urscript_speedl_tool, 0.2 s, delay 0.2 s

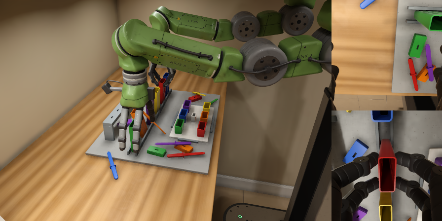R -16 439 1026, 0 100 0, 97 0 -24, 15, tips 18 -15 146, 18 16 146, -18 15 146, -18 -16 146. L -77 408 612, 0 100 0, 24 0 97, 126, tips 18 74 147, 18 -74 147, -18 -74 147, -18 74 147. Base. Camera 549, 0 49 87, 100 0 0

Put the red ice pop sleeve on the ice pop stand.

speedl(in_tool([-0.146, 0.182, -0.108, 0.00, 0.00, 0.00]), a=5) # right
rq_move(255) # right
set_thumb([0.000, 0.000, 0.000]) # right
set_index([0.000, 0.000, 0.000]) # right
set_middle([0.000, 0.000, 0.000]) # right
set_ring([0.000, 0.000, 0.000]) # right
speedl(in_tool([0.000, 0.000, 0.000, 0.00, 0.00, 0.00]), a=5) # left
rq_move(0) # left
set_thumb([0.000, 0.000, 0.000]) # left
set_index([0.000, 0.000, 0.000]) # left
set_middle([0.000, 0.000, 0.000]) # left
set_ring([0.000, 0.000, 0.000]) # left
set_base([0.000, 0.000, 0.00])
